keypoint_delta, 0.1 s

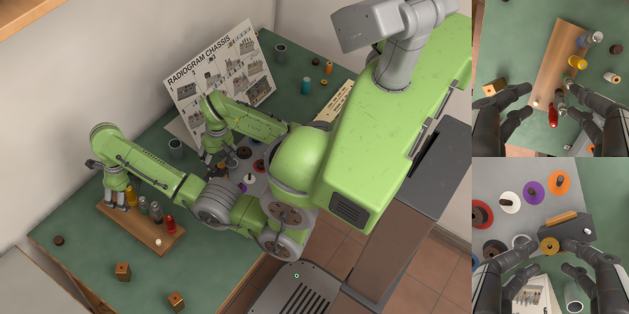R -48 1217 868, 0 100 0, -83 0 -56, 31, tips 18 -23 146, 18 23 147, -18 23 146, -18 -23 147. L -300 1157 704, 0 100 0, 31 0 95, 50, tips 18 33 147, 18 -33 147, -18 -33 147, -18 33 147. Base. Camera 1341, 1 81 59, 100 -1 0

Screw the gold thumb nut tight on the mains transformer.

R494500493484499521518499479t500500500i500500500m500500500r500499500 L500500500502500504499500495t500500500i500500500m500500500r500500500 B500500500
